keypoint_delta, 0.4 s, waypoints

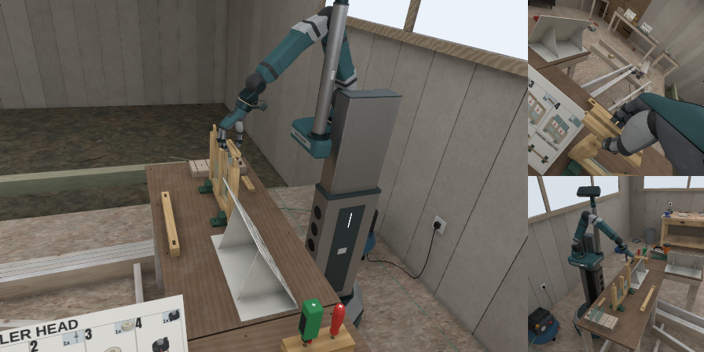R -63 561 1208, 16 99 -4, -92 14 -36, 28, tips 15 30 126, 22 73 127, 4 73 128. Base. Camera 929, 4 49 87, 100 -9 0

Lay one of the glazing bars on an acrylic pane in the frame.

R501500499485501495513497505t501509498i500495500m500495499 B556500499
